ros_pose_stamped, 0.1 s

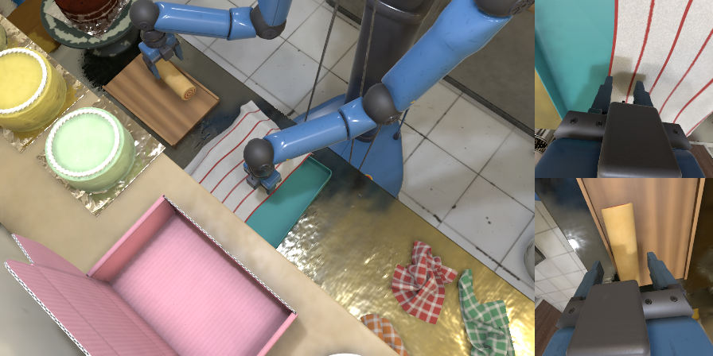R 311 -512 928, 0 -1 -100, 97 -25 0, 80. L 464 -80 854, 0 0 -100, -20 -98 0, 40. Base. Camera 769 198 2078, -25 -22 -94, -53 85 -5
right_pose: {position: {x: 0.3112, y: -0.5124, z: 0.9280}, orientation: {x: 0.790, y: 0.613, z: 0.000, w: 0.003}}
right_gripper: {position: 0.0796}
left_pose: {position: {x: 0.4641, y: -0.0801, z: 0.8544}, orientation: {x: 0.995, y: -0.101, z: 0.002, w: 0.000}}
left_gripper: {position: 0.0397}
base: {forward: 0.0000, left: 0.0000, turn_left: 0.000}

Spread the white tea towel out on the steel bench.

right_pose: {position: {x: 0.3112, y: -0.5121, z: 0.9282}, orientation: {x: 0.790, y: 0.613, z: 0.000, w: 0.003}}
left_pose: {position: {x: 0.4639, y: -0.0815, z: 0.8451}, orientation: {x: 0.995, y: -0.101, z: 0.003, w: 0.001}}
base: {forward: 0.0001, left: 0.0000, turn_left: 0.000}
